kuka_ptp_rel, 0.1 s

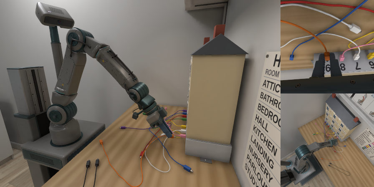R joints -15 18 -14 117 29 10 -27, 620 26 938, 60 3 -80, -4 100 1, 11. Torso joints 434. Base. Camera 680 -521 1268, -31 91 -26, 95 32 -2

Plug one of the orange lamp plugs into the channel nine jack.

PTP_REL {A1 0.43, A2 1.42, A3 0.34, A4 -1.27, A5 0.20, A6 0.09, A7 0.28}
GRIP(0.0)
